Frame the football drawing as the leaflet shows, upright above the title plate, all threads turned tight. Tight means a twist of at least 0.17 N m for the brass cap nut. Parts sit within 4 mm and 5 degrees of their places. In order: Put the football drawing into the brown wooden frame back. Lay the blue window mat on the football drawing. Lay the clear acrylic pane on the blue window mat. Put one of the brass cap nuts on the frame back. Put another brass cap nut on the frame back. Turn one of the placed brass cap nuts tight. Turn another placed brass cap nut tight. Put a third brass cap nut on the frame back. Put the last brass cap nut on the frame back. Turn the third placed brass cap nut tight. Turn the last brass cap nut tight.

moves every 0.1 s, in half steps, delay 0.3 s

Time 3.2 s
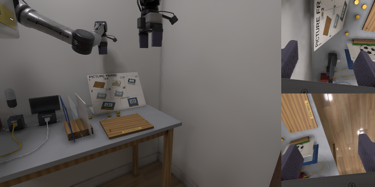C515 R511492402500600500541500409094e485455327 L436497524500600500541500409094e427482450

B546510424
B548513420
B549516416
B549520414
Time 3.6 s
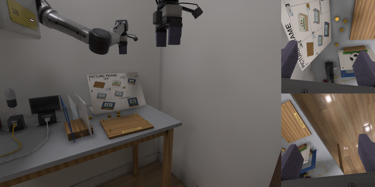C515 R525492381500600500523500403094e485455312 L475497515500600500523500403094e450482444

B549523413
B548526414
B546529414
L500500500 B542531416
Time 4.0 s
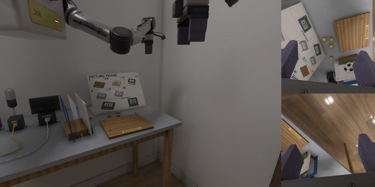C515 R536492356500600500499500400094e481455299 L518497499500600500499500400094e478482435

B538531420
B533530425
B528529431
B524528438
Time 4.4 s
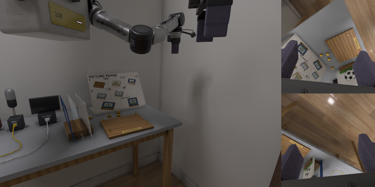C515 R538492334500600500475500403094e471455291 L556497477500600500475500403094e501482424

B520525445
B516522453
B511518462
B508513471
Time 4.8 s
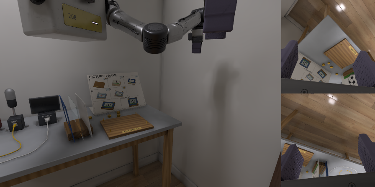C515 R534492319500600500457500410094e460455290 L579497456500600500457500410094e516482414

B506509480
B503505490
hold
hold
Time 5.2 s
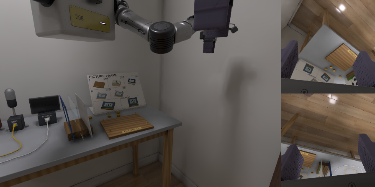C515 R530492313500600500448500414094e452455291 L588497444500600500448500414094e522482408

hold
hold
hold
hold
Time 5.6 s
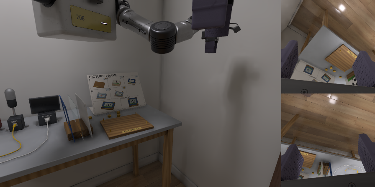C515 R529492312500600500447500415094e451455291 L589497443500600500447500415094e523482407

L501500504502502500500
L501500508506502497500
L503498514509504496500e498518509
L503498518513506494500e497526515
L504498524517508493500e497532519
L505498526521512492500e493534520
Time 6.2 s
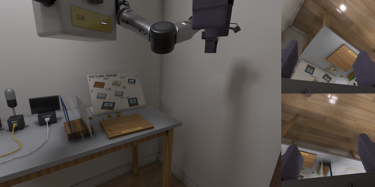C515 R529492312500600500447500415094e451455291 L589497444501600502447502415094e523483407

L505496526525514491500e492540524
L505492526529516491500e489546528
L502492524533520490500e486552533
L502492522537524489500e482556536
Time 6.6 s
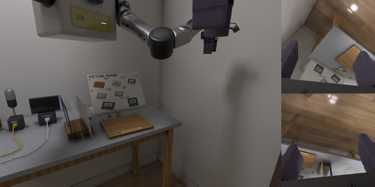C515 R529492312500600500447500415094e451455291 L590496448506599513442514420094e522489411

L499494516539526489500e477560541
L498494509541530490500e474562547
L494496499544534494500e469562553
L490498490548538495500e463564556
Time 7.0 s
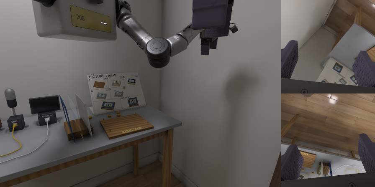C515 R529492312500600500447500415094e451455291 L590494453516593533434535434094e519499417

L484504481550542495500e456566561
L478510469550546497500e451564566
L470518457551548501500e446562571
L462528446551552503500e441558576
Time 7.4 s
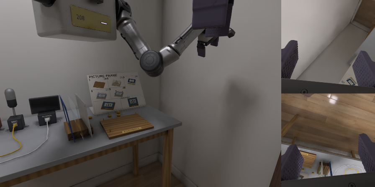C515 R530492312500600500447500415094e451455291 L589493453531578554424555465094e513511427

L450540438552556505500e436554581
L435552433552558509500e428550584
L419562427553560511500e425542587
L405572426549562513500e423536589
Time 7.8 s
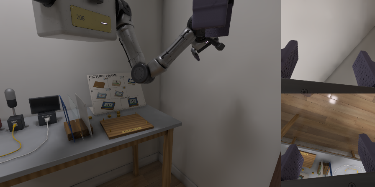C515 R530492312500600500447500415094e451455291 L583497445553555564421560514094e502524441

L389578427548564516500e419528592
L372584432546566518500e417520593
L355586439542566521500e416510595
L340586450539566523500e416502595
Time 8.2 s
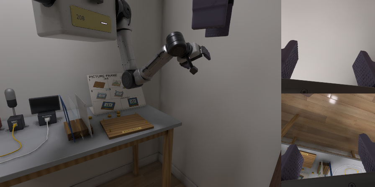C515 R529492312500600500447500415094e451455291 L568509430576537554435540564094e487533459

L328582461537566524500e418492595
L318574473533566524500e421484592
L310564484529564525500e425478589
L306552497525560528500e429472586
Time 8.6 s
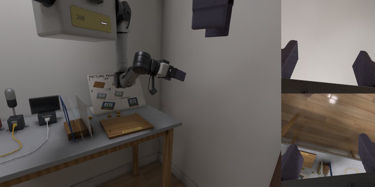C515 R529492312500600500447500415094e451455291 L538526417590536525470508595094e470536478

L306538509522558529500e434466581
L310524519520554529500e439462574
L318512528517548527500e443460567
L329500534517544525500e450460560
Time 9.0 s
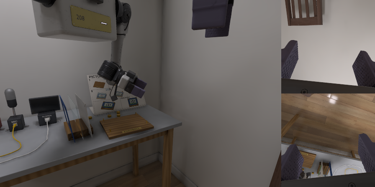C515 R529492312500600500447500415094e451455291 L500539414586550494515485598094e454531497

L344490537515540526500e455458555
L361482540513536524500e462460550
L375474539508532523500e466462545
L391472536506528521500e473466540
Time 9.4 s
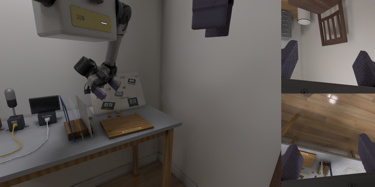C515 R529492312500600500447500415094e451455291 L462542419569567474552480583094e443523511

L407472534505524517500
L422472529505522515500
L437476524504518511500
L455480519502512510500
